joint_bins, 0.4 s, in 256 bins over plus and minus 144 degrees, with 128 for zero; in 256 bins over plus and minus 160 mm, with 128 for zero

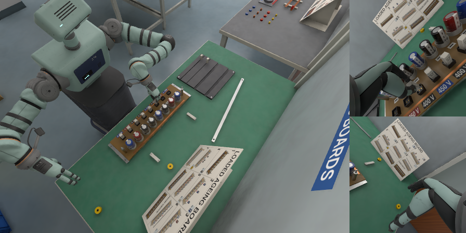R joints 36 86 20 109 119 -115 64, 501 -422 230, 0 0 -100, 100 0 0, 81, tips 13 -10 103, 18 89 104, 3 90 105. L joints 82 48 -54 125 88 -122 119, 509 65 73, 1 0 -100, -99 11 -1, 2, tips 13 -28 104, 14 -48 106, 5 -37 53. Torso joints 120. Base. Camera 892 -281 832, -28 37 -89, 84 55 -3

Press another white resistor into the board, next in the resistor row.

128 128 128 128 128 128 128 255 128 128 128 128 128 128 128 128 128 127 128 127 128 126 129 128 0 128 128 128 128 128 128 128 128 128 128 128 128 128
